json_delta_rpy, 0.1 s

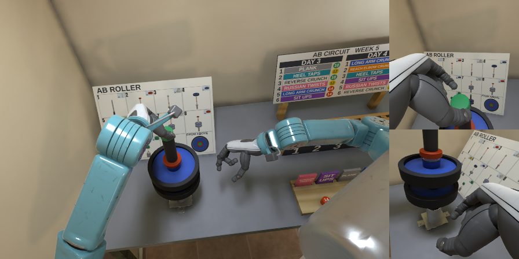R 442 -42 973, -14 56 -82, 97 25 1, 25, tips 16 19 124, 15 74 126, 7 43 74. L 535 88 1186, 3 -53 -85, -100 -5 0, 26, tips 15 -18 124, 15 -76 125, 6 -43 74. Base. Camera 140 232 1683, 54 -32 -78, -56 -83 -5

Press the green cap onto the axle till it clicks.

{"left": {"position": {"x": -0.2, "y": 0.3, "z": 0.9}, "grip": 0.27}}
